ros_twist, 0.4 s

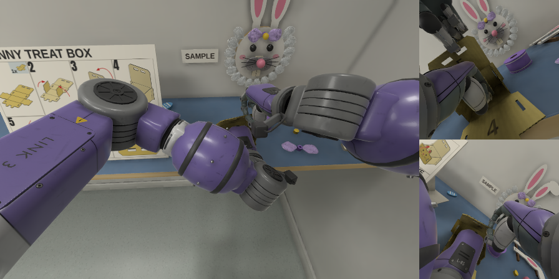R 495 -92 124, 31 8 -95, 92 23 32, 0, tips 18 43 105, 21 55 106, 6 45 63, -11 43 56. L 506 -78 12, 55 8 -83, -82 -14 -55, 0, tips 21 -44 81, 17 -46 124, 6 -44 74, -10 -40 66. Base. Head 1 49. Camera 179 2 397, 66 1 -75, 2 -100 0

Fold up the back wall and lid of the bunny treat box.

right_twist: {linear: {x: 0.004, y: 0.003, z: 0.001}, angular: {x: -0.01, y: 0.02, z: 0.00}}
right_gripper: {position: 0.000}
right_thumb: {thumb_x: -0.001, thumb_y: -0.014, thumb_z: 0.010}
right_index: {index_x: -0.001, index_y: 0.011, index_z: 0.007}
right_middle: {middle_x: 0.000, middle_y: 0.000, middle_z: 0.000}
right_ring: {ring_x: 0.000, ring_y: 0.000, ring_z: 0.000}
left_twist: {linear: {x: 0.000, y: 0.000, z: 0.000}, angular: {x: 0.00, y: 0.00, z: 0.00}}
left_gripper: {position: 0.000}
left_thumb: {thumb_x: 0.000, thumb_y: 0.000, thumb_z: 0.000}
left_index: {index_x: 0.002, index_y: 0.005, index_z: -0.001}
left_middle: {middle_x: 0.000, middle_y: 0.000, middle_z: 0.000}
left_ring: {ring_x: 0.000, ring_y: 0.000, ring_z: 0.000}
cmd_vel: {linear: {x: 0.000, y: 0.000}, angular: {z: 0.000}}
head: {pan: 0.00, tilt: 0.00}
